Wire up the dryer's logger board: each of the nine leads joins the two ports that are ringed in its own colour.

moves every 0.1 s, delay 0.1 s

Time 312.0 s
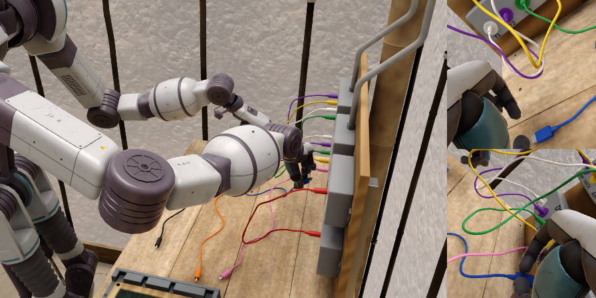C531 R562688516529596498550487586002t527542633i528574636m509556578e463617410 L534701591508599508401507513014t524466633i526417635m509446593e397678619

R492509493504520505500
R492508494503520505500
R492509495502519505500
R492509496501519505500
R492513497501520505500
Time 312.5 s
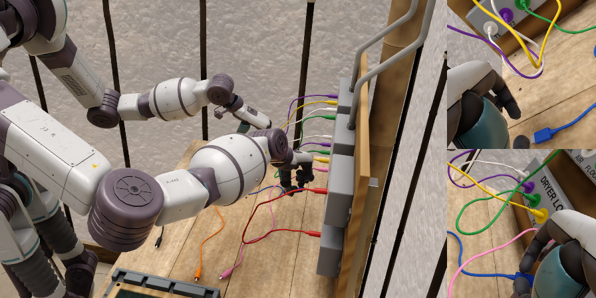C531 R558693513518598496576488563002t527542633i528574636m509556578e458626409 L534701591508599508401507513014t524466633i526417635m509446593e397678619

R492519497501519505500
R494532499500514504500e495519512
R496542500500508502500e495519513
R499540500
R499531500500501500500t499518490i502484490
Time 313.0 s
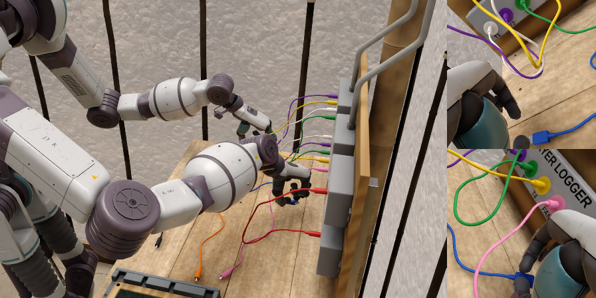C531 R555707512510599494590493543002t527542633i528574636m509556578e455636415 L534701591508599508401507513014t524466633i526417635m509446593e397678619

R500518500
R499512500
hold
hold
hold
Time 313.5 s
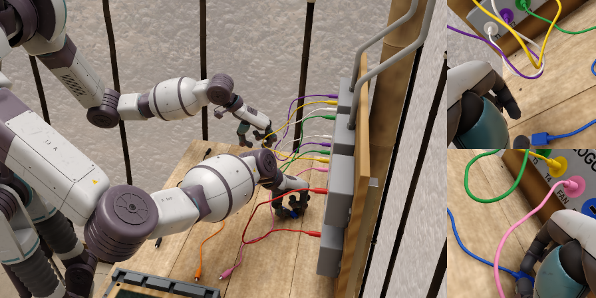C531 R555713512511599494590493542002t523543633i526575636m509556578e454638416 L534701591508599508401507513014t524466633i526417635m509446593e397678619

hold
hold
Rt501509496i502491495
R500504500499500500500t500499500i500499500
Ri500501500
hold
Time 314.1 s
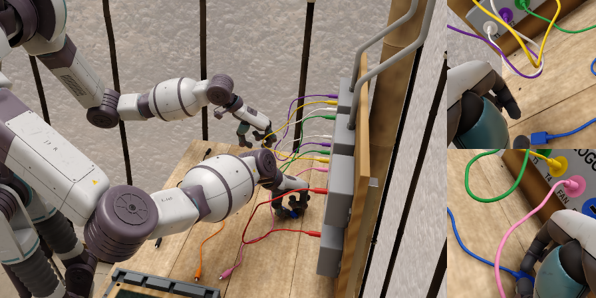C531 R555714512511599494590493542003t523542632i526575636m509556578e454638416 L534701591508599508401507513014t524466633i526417635m509446593e397678619

Rt501498500i500502500
Rt500498500
Rt500494500i499506500m500500501
Rt500492501i498509500m500499506
Rt501494501m500500507
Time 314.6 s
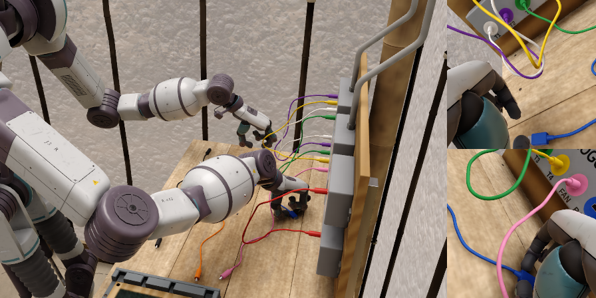C531 R555714512511599493590493542011t523537632i526581635m509555580e454638417 L534701591508599508401507513014t524466633i526417635m509446593e397678619

Ri499506500m500500507
Ri500501500m500500507
Ri500498500m500499506
Ri500497500m500499505
hold
